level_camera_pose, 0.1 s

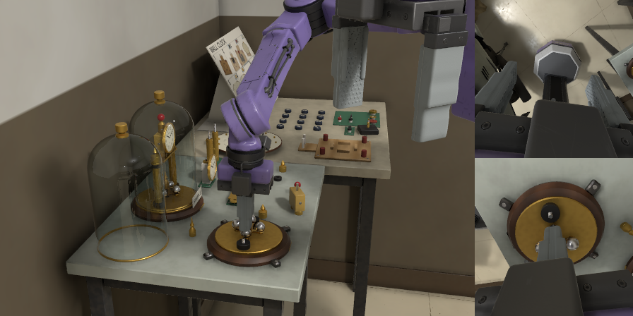R 7 490 893, -1 100 0, -97 -1 22, 0. L 125 135 446, 0 100 0, -44 0 90, 94. Base. Camera 551, -1 37 93, 100 2 0
R502622473499600500403499522000 L531534362500600500456500590094 B500500500

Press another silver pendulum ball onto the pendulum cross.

R502626474500600500403500522000 L530534362500600500456500590094
